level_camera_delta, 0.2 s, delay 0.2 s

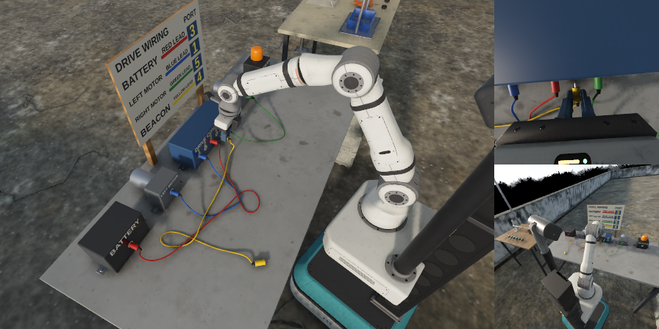R -89 799 808, -15 99 7, 44 0 90, 13. Base. Camera 852, -1 77 64, 100 1 0

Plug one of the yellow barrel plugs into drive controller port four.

R493498505500501500487 B500500500
